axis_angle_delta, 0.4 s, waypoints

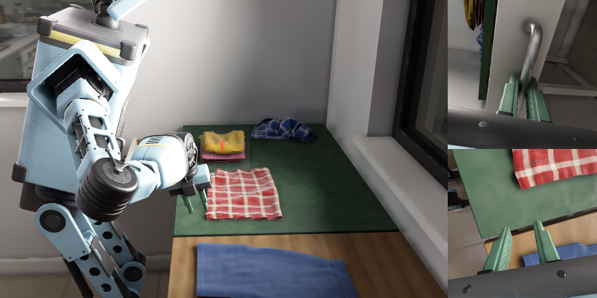R 309 -224 881, 23 21 -95, 97 -1 23, 31. L -9 439 731, 98 0 -22, -22 0 -98, 12. Base. Camera 324 -1400 1533, 4 92 -38, 100 -5 0

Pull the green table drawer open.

right position: -0.1 0.0 0.0
left position: -2.9 -0.1 -0.2; rotation: 0.12 0.99 0.00 3.1; gripper: 0.0
base: 0.0 0.0 0.0
